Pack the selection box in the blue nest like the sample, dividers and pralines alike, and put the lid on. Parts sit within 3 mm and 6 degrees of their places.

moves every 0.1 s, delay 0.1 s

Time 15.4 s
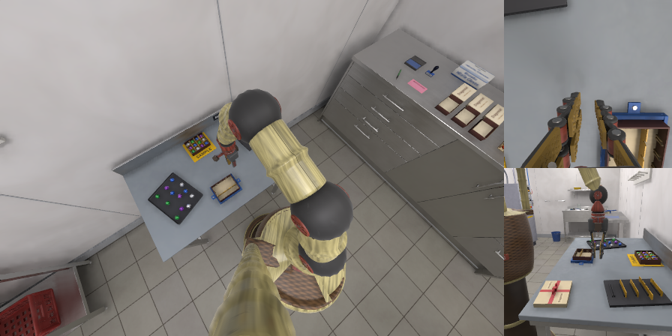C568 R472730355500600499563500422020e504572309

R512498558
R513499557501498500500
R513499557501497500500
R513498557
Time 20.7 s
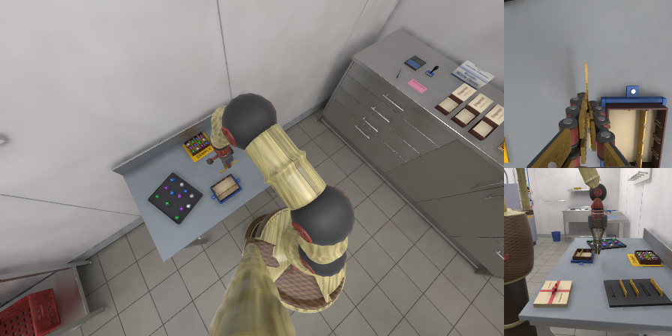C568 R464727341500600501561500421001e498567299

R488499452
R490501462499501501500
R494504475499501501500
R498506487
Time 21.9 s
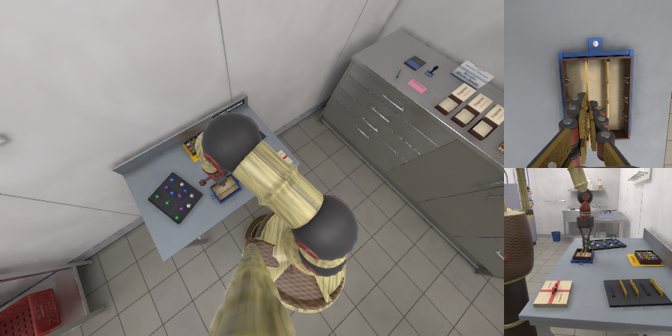C568 R458732321500600500558500419001e492568292

R501511498
R500507498
R500503498
hold
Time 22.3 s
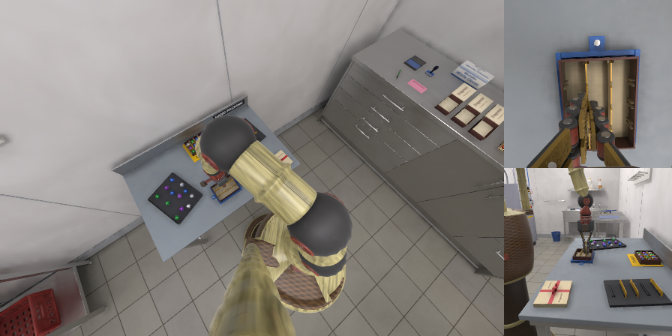C568 R458737321500600500558500419001e490572293

Re494503506
hold
hold
R501498499
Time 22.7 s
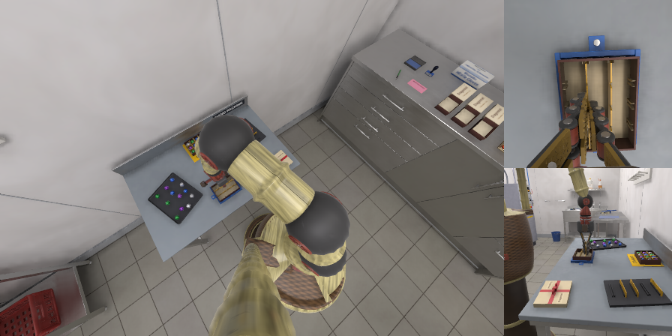C568 R458738321500600500558500419001e489572294

hold
hold
hold
R500498499500500500514
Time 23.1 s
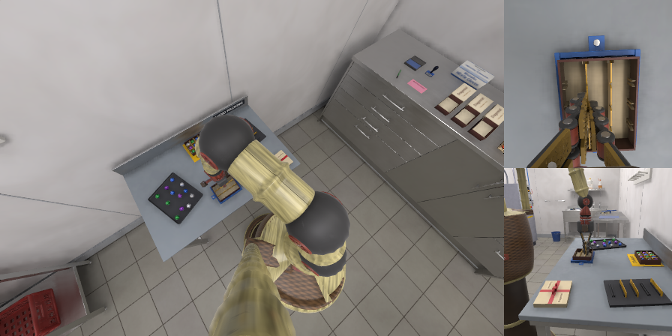C568 R458738321500600500558500419001e489572294

hold
hold
hold
hold
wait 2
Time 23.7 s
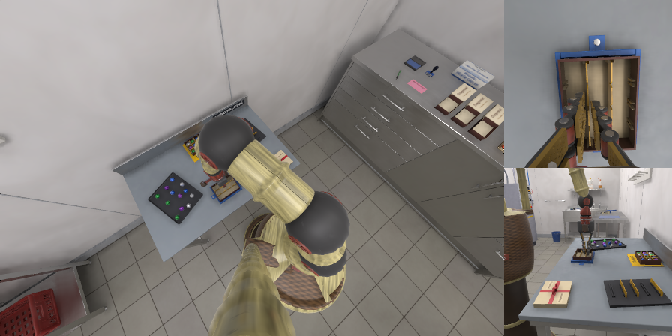C568 R458737321500600500558500419012e489572294

hold
hold
R501492499
R501485500
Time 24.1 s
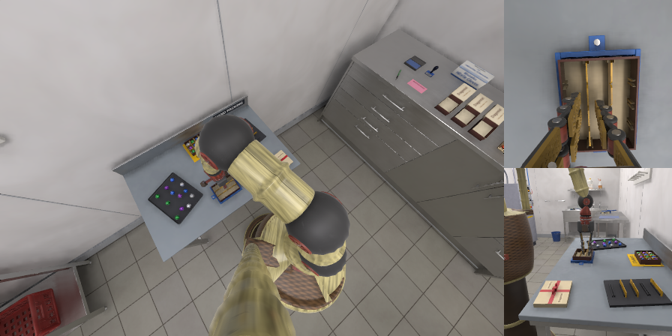C568 R458737321500600500558500419020e489572294

R506481512500499500500
R515482527500498500500
R522488541500498500500
R525495549499498500500
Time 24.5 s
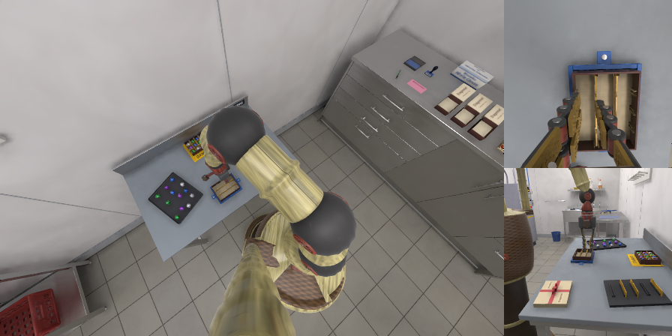C568 R462730330500600500560500420020e494568296

R526499552500498500500
R526498553501497500500
R526498551501497500500
R526498551501497499500
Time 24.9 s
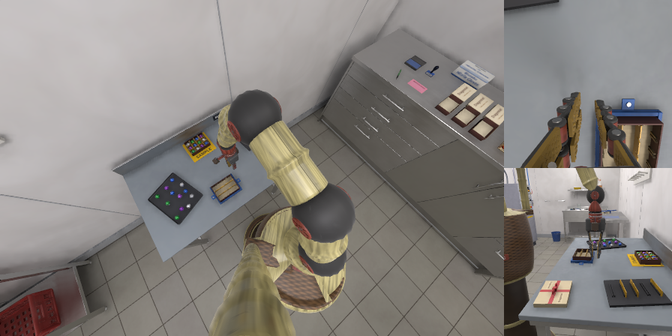C568 R473730351499600499563500422020e503570306

R526498551501497499500
R527499552
R527499552501498500500
R526499552501497500500
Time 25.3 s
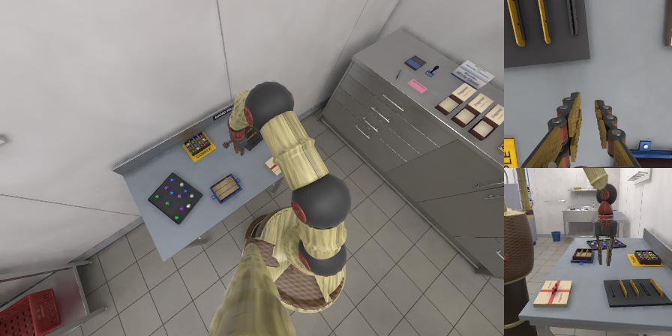C568 R484730374500600499565499424020e511575317

R525498551501497500500
R525498549501498500500
R522498542501498500500
R518499535501498499500
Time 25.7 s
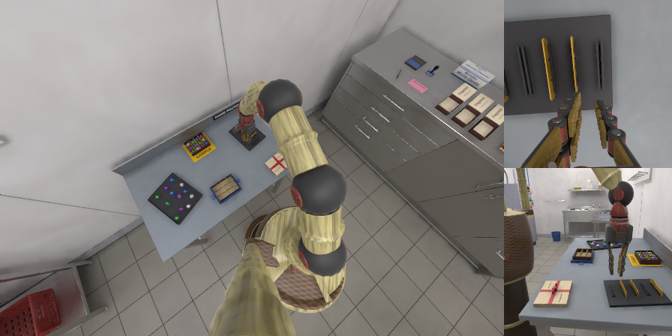C568 R495730395500600499568500427020e518583327

R513500524
R508500515501499500500
R504499506
hold
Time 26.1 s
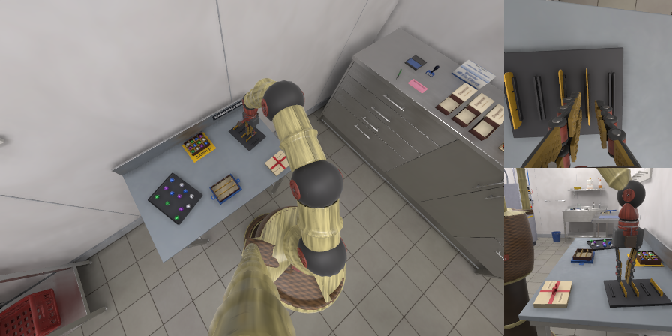C568 R499731405500600499570499428020e522588332

hold
hold
R501503498
R501508498
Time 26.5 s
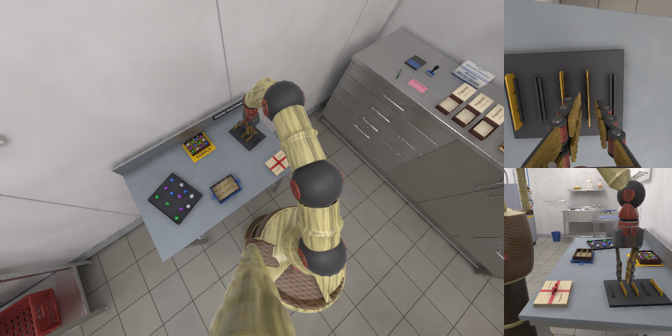C568 R499731405500600500570500428020e522589333

R501511498
R501511499
R502509498
R502505499
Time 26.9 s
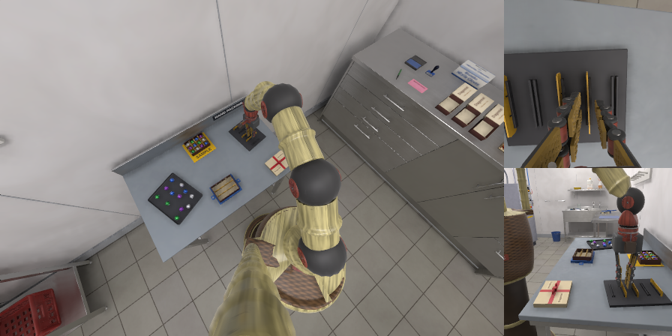C568 R500736405500600499570500428020e521592334

R501501499
hold
hold
hold
R501498499501500500480
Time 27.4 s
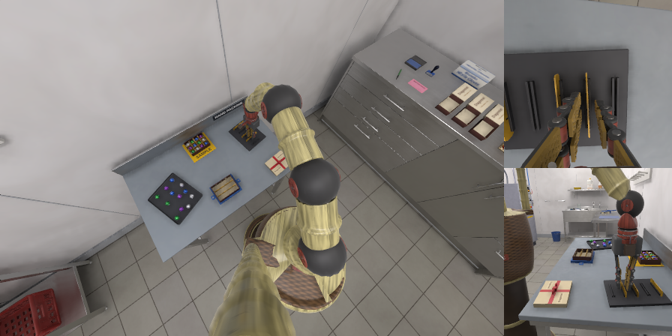C568 R500738405500600500570500428020e521593334

hold
R501498498500500500500
hold
R500498499
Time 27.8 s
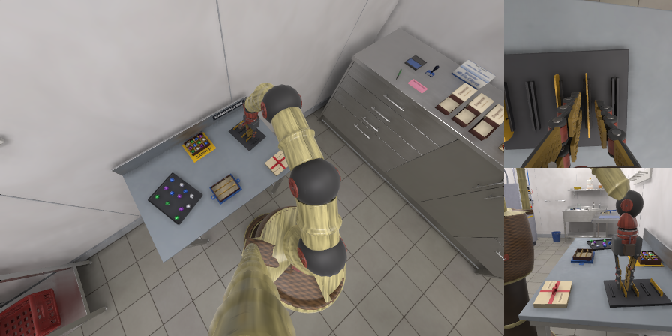C568 R500738405500600500570500428018e521593334

hold
hold
hold
hold
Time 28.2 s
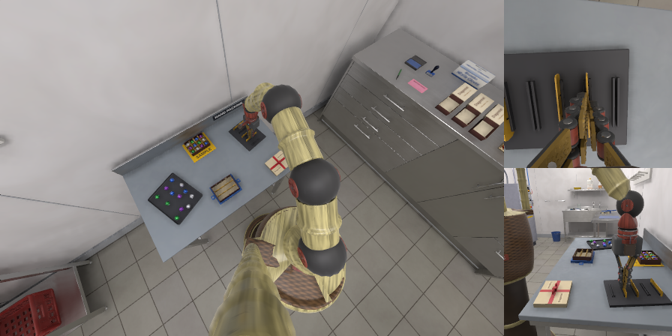C568 R500738405500600500570500428001e521593334

hold
R501494499
R501488499
R499480495500498500500
R495473487500495500500
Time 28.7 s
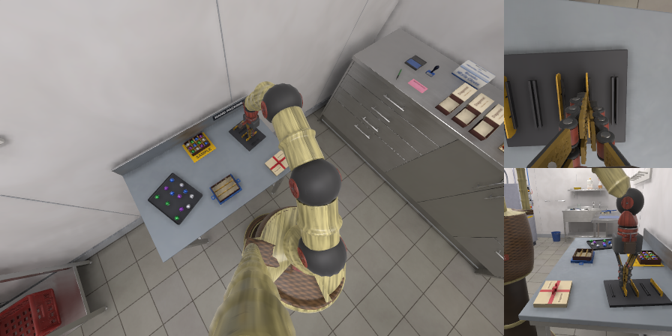C568 R500735405500600500570500428001e522592333

R488476473500489500500
R480485457500482500500
R475495446499478500500
R474497444499476500500
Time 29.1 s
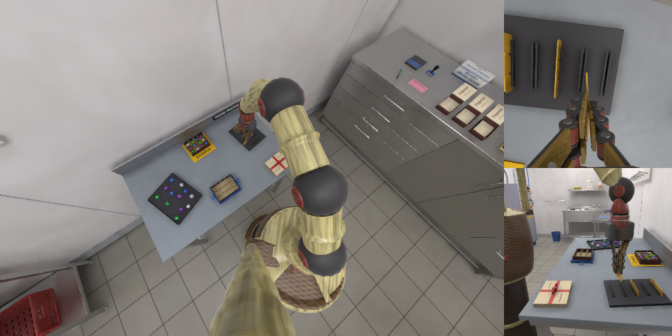C568 R493728392500600501583500444001e519581326

R475498445499476500500
R475498445499476500500
R475499445499476501500
R474498445499476501500
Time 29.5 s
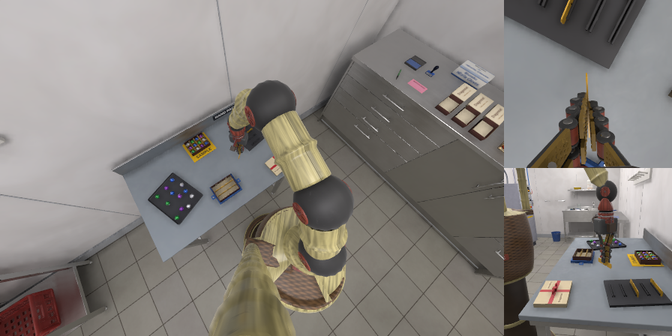C568 R482727369501600501597500476001e511573316

R475498444499476500500
R474498444499477500500
R474499445499477501500
R474498445499476501500
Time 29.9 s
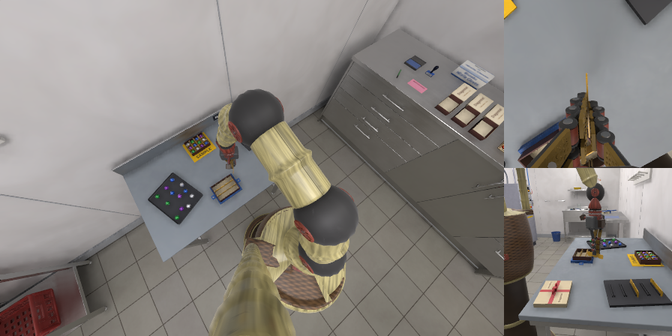C568 R470727346501600501599499511001e503568305

R475498445499476501500
R475498447499477501500
R478499452499479500500
R481500459499482500500
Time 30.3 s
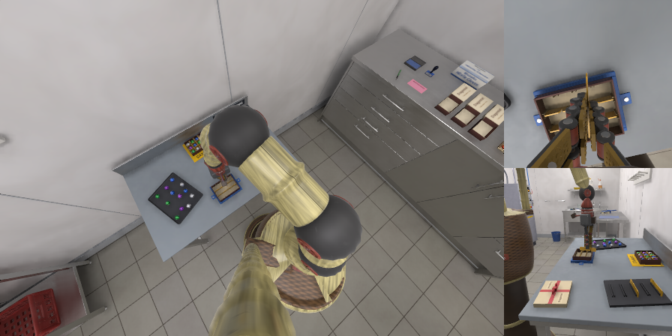C568 R459727324500600501590500544001e496565293

R486502470499487501500
R492505482499493501500
R497505492500497501500
hold
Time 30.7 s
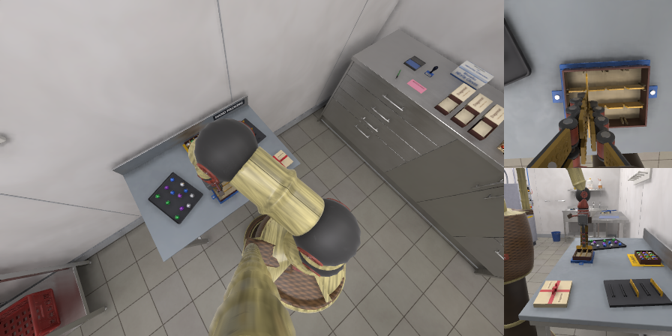C568 R454729314500600500581500558001e491565287

R501499499500500500500
hold
hold
R500505498
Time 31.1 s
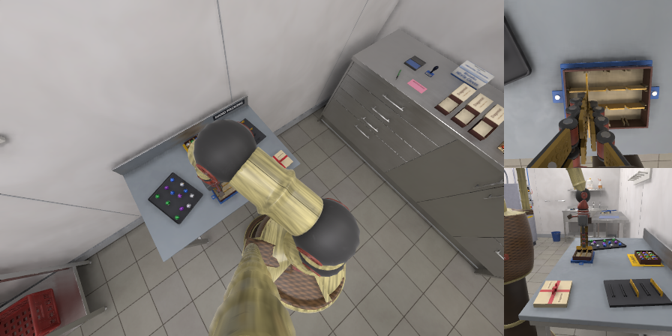C568 R454730313500600500581500558001e490566286

R500510498
R500512499
R500508500
R501504498
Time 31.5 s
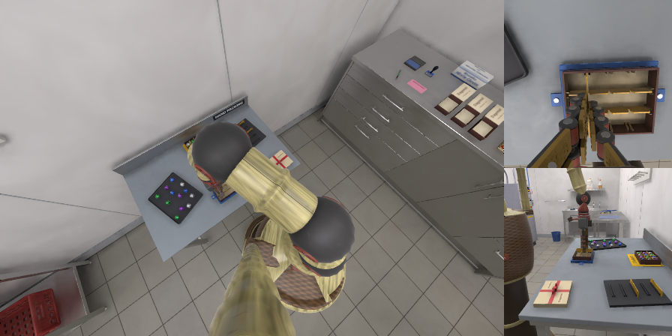C568 R454734313500600500581500558001e488569288

hold
hold
R501498499
hold
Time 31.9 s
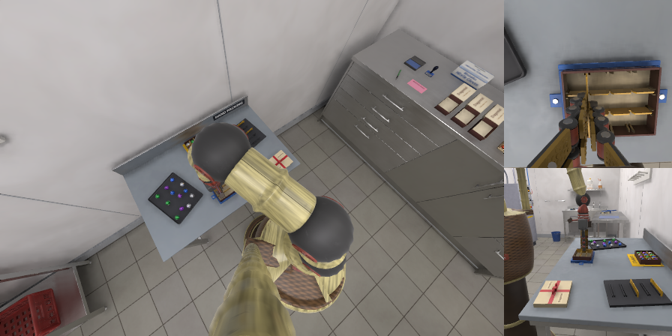C568 R454735313500600500581500558001e488570288

R500498499500500500514
hold
R501498499
hold
hold
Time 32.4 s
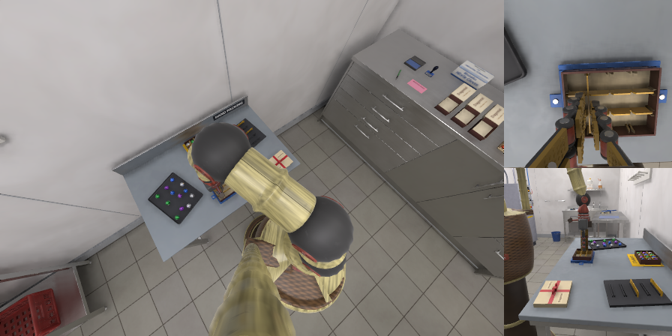C568 R454735313500600500581500558011e488570288

hold
R501497499
R501492501500501500500
R503486506500503500500
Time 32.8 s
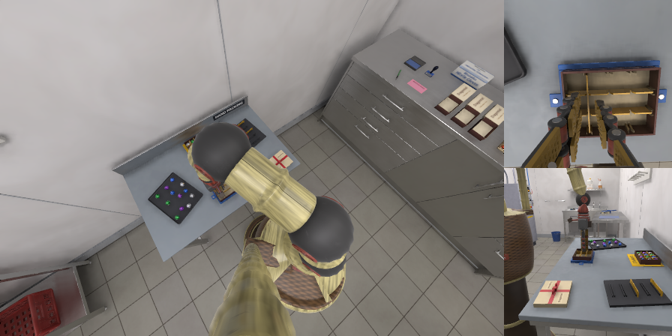C568 R454735313500600500581500558020e488570288

R509486520500509500500
R515490535500514500500
R518495547500519500500
R520498552500521500500
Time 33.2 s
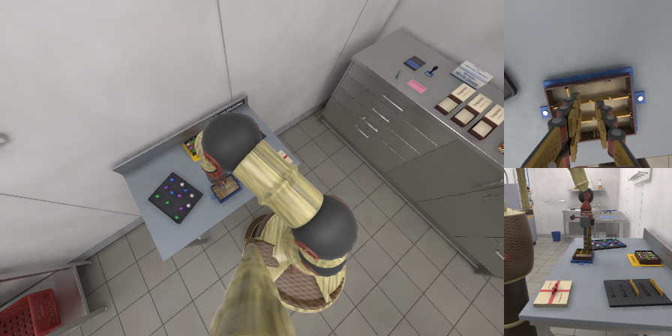C568 R459730327500600500591501541020e494568295

R521499553501522500500
R522498553501522499500
R522498553501523499500
R521498553501522500500
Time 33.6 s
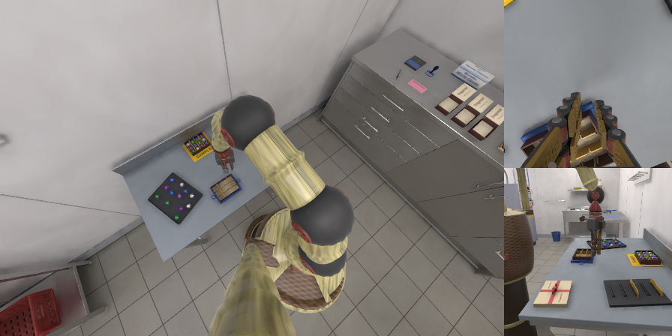C568 R467730347500600499599500514020e499570303

R521499552501522500500
R521498554501522499500
R521498554501522499500
R521498554501522499500
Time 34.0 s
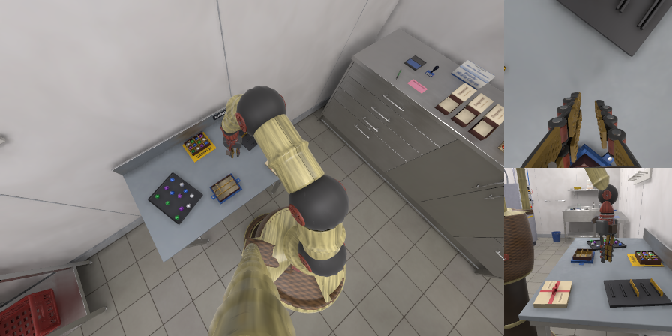C568 R476730370500600499598500481020e506576315

R521499553501522500500
R521499553501522500500
R521498551502522500500
R520498549502521499500
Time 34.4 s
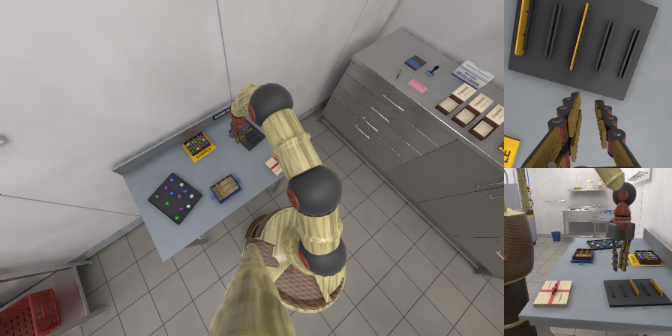C568 R485730393500600499587500450020e513584325

R517498542501518499500
R513499533501514500500
R509499522501509500500
R506499513501506500500
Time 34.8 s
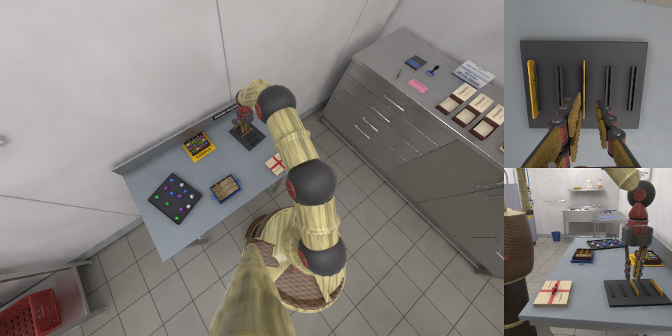C568 R491731410500600499572500431020e517592333

R503498506
hold
hold
hold
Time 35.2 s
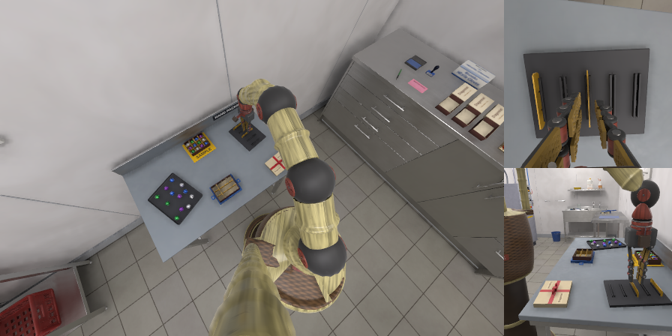C568 R492731413500600500570500428020e518595335

R501499498
hold
R501499498
hold
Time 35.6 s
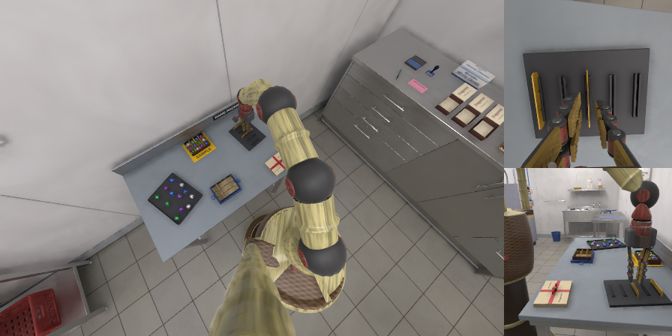C568 R492731412500600500570500428020e518595335

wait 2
R501505498
R501513498
R502515498
R501510500
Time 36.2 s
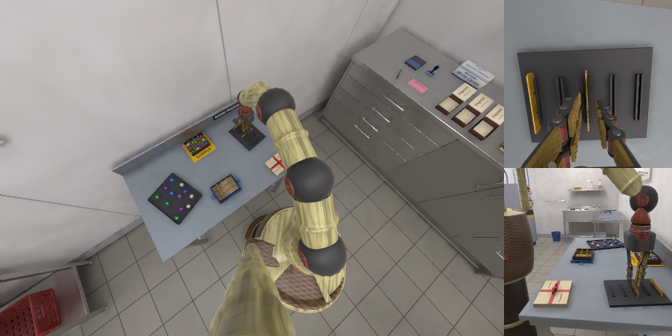C568 R492735412500600500570500428020e518597336

R501504499
hold
hold
hold
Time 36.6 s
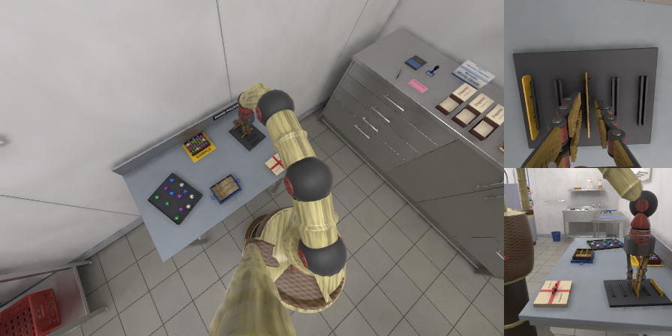C568 R493738412500600500570500428020e518599336

hold
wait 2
R501497500
hold
hold
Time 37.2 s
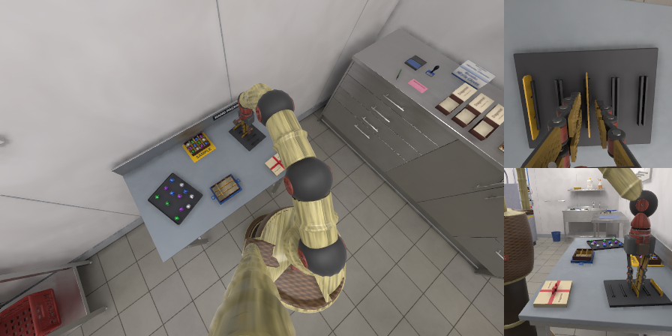C568 R493737413500600500570500428020e518599336

hold
R500498498500500500480
hold
hold
hold
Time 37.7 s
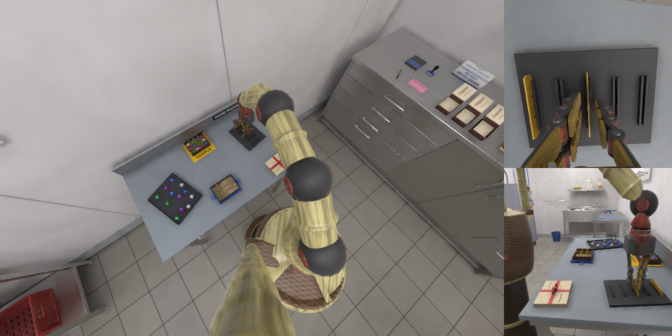C568 R492737413500600500570500428020e518599336

hold
hold
hold
hold
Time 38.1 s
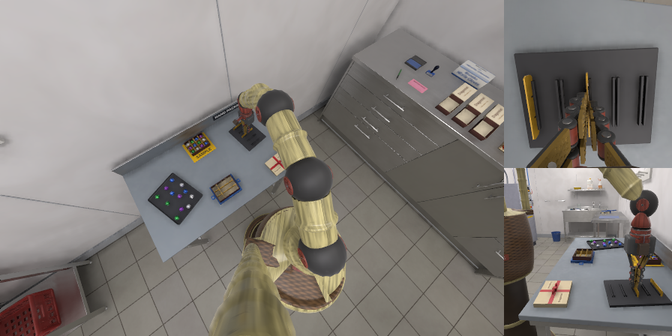C568 R492737413500600500570500428001e518599336

hold
hold
R501497499
R501491499
R501485497
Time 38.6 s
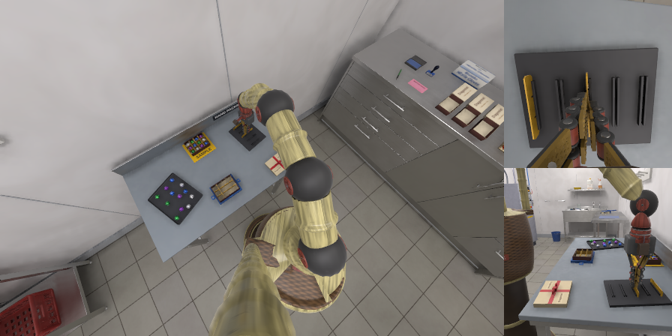C568 R492737413500600500570500428001e518599336

R499477491500497500500
R495474482500493500500
R489480466500486500500
R485490450500480500500
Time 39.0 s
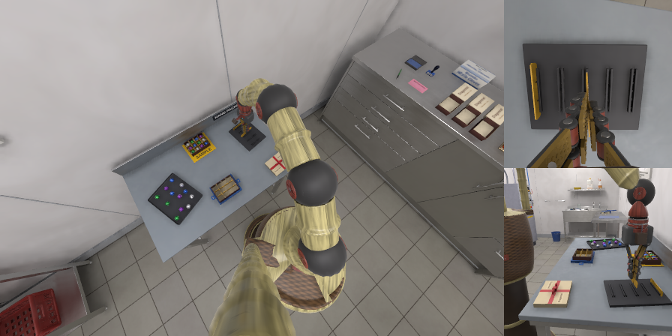C568 R491728408500600501575501433001e518591332

R482497442500477500500
R482497443499476500500
R482498443499476500500
R482498443499476500500
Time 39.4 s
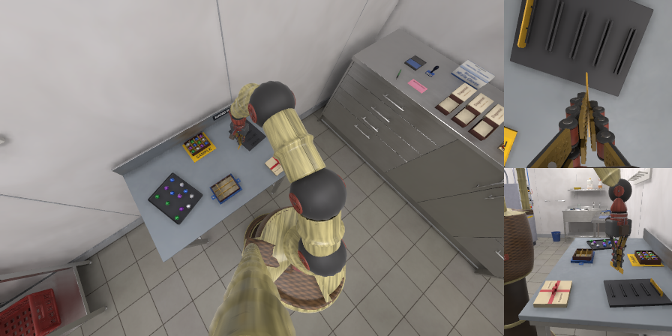C568 R483727385500600501593500462001e513580323

R483498442499476500500
R483498442499476500500
R482498442499476500500
R482498443499476500500
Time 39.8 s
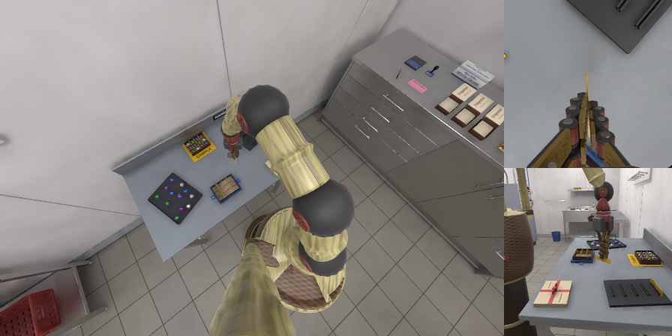C568 R475727361500600501600500497001e507572311

R482498443499476501500
R483498443499476501500
R483498444499477500500
R484499446499478500500
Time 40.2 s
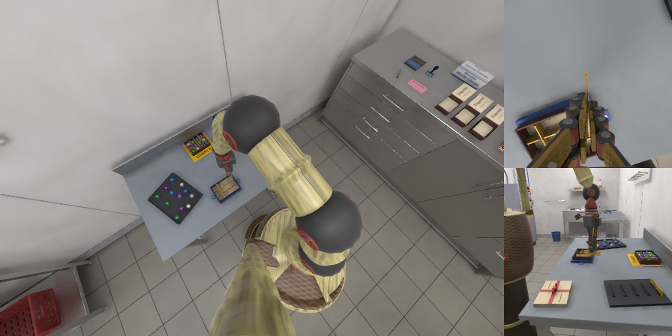C568 R467727337500600501595500532001e501567300

R485500454499481500500
R489501463499484500500
R493504477499490501500
R497506487499495501500
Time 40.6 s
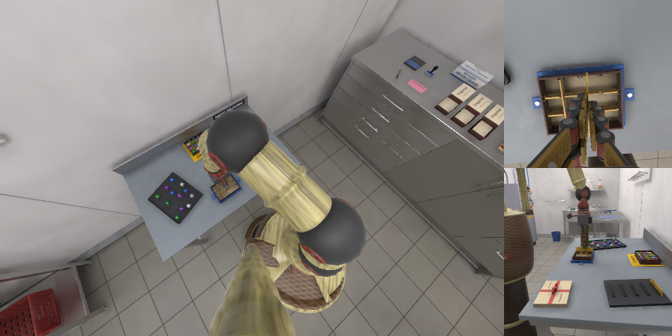C568 R461728320501600501583499556001e495564290

hold
R500500498
hold
R501498499500500500500
